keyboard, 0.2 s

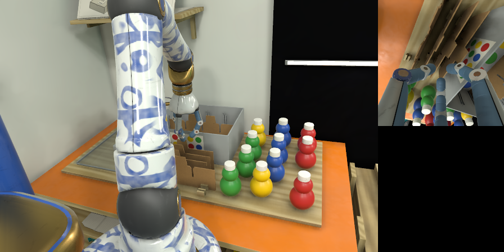R -53 443 815, -4 100 5, 38 -3 92, 23, tips 0 -19 147, 17 10 147, -17 10 147. Base. Camera 617, -4 45 89, 100 9 0

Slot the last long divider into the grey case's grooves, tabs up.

> a14 f16 s31 k1 l2
